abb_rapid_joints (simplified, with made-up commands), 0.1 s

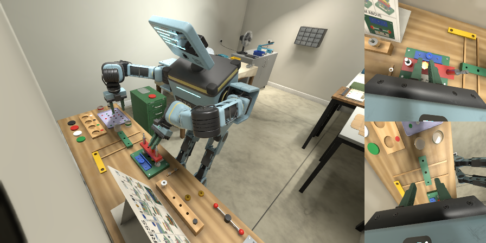R joints 111 63 -76 120 96 -102 -23, 415 -302 222, -1 -1 -100, -99 17 0, 47. L joints 124 9 -113 128 -130 84 -59, 412 -1 135, 64 -7 -77, -10 -99 1, 16. Torso joints 444. Base. Camera 804 539 761, -62 -54 -58, -68 73 5
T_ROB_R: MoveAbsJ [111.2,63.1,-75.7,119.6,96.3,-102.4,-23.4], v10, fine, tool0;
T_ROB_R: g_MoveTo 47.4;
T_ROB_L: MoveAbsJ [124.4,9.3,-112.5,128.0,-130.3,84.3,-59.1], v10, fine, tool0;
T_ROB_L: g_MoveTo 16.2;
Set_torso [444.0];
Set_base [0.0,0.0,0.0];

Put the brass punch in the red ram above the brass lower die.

T_ROB_L: MoveAbsJ [123.7,9.1,-113.2,127.8,-131.2,84.3,-58.8], v30, fine, tool0;
T_ROB_L: g_MoveTo 9.3;
Set_base [-0.1,0.0,0.0];
